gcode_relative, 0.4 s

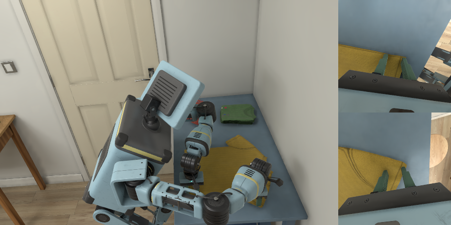R 594 -182 15, -1 -1 -100, 0 -100 1, 36. L 296 -114 14, -1 -1 -100, -100 1 1, 37. Base. Camera 313 -1046 1157, -7 82 -57, 99 1 -11

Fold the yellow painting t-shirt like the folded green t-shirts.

T1 G91 G1 X-0.1 Y1.8 Z-1.4 A0.1 B-0.1 C0.0 S29.9
T2 G91 G1 X2.7 Y0.3 Z-0.7 A-0.1 B0.4 C0.0 S31.2
